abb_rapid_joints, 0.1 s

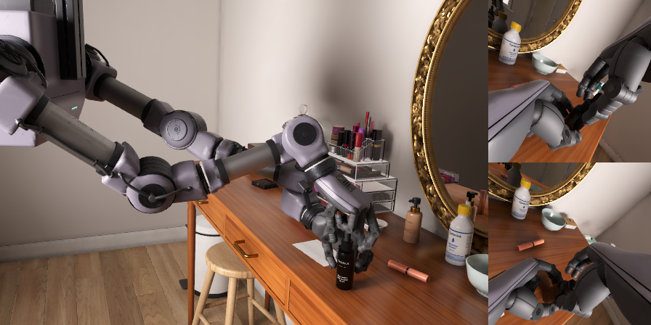R joints 44 -17 66 -36 -81 37, 682 -177 100, 1 0 -100, 85 -53 1, 43, tips 15 17 124, 23 75 125, 5 75 125, -11 40 65, -27 37 59. L joints 59 -20 19 62 -40 -8, 682 -175 50, -15 -90 -41, -99 16 0, 33, tips 15 -21 125, 22 -69 125, 5 -69 125, -12 -43 56, -28 -40 51. Torso joints 499. Base. Camera 444 -980 447, 3 97 -24, 100 -3 4
T_ROB_R: MoveAbsJ [44.1,-17.3,66.4,-36.2,-81.3,36.6], vmax, fine, tool0;
T_ROB_R: g_MoveTo 43.2;
T_ROB_R: Set_thumb [14.6,16.9,124.0];
T_ROB_R: Set_index [23.0,75.0,125.2];
T_ROB_R: Set_middle [5.0,75.1,125.1];
T_ROB_R: Set_ring [-11.3,40.2,64.8];
T_ROB_R: Set_little [-26.9,37.0,58.5];
T_ROB_L: MoveAbsJ [58.8,-20.0,19.3,62.0,-40.2,-8.4], vmax, fine, tool0;
T_ROB_L: g_MoveTo 32.6;
T_ROB_L: Set_thumb [14.6,-21.3,125.2];
T_ROB_L: Set_index [22.4,-68.8,125.3];
T_ROB_L: Set_middle [5.0,-68.9,124.7];
T_ROB_L: Set_ring [-11.8,-42.8,56.0];
T_ROB_L: Set_little [-27.8,-40.3,50.6];
Set_torso [499.1];
Set_base [0.0,0.0,0.0];

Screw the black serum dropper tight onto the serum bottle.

T_ROB_R: g_MoveTo 43.0;
T_ROB_R: Set_thumb [14.6,17.9,124.0];
T_ROB_R: Set_index [23.1,75.7,125.2];
T_ROB_R: Set_middle [5.0,75.4,125.3];
T_ROB_R: Set_ring [-11.5,39.6,66.4];
T_ROB_R: Set_little [-27.4,36.7,59.0];
T_ROB_L: MoveAbsJ [58.8,-20.1,19.3,62.0,-40.2,-8.3], vmax, fine, tool0;
T_ROB_L: g_MoveTo 43.3;
T_ROB_L: Set_thumb [14.6,-15.3,124.2];
T_ROB_L: Set_index [23.4,-75.8,125.3];
T_ROB_L: Set_middle [5.0,-75.9,124.7];
T_ROB_L: Set_ring [-11.8,-41.8,59.0];
T_ROB_L: Set_little [-27.8,-39.3,53.6];
Set_base [0.1,0.1,0.0];
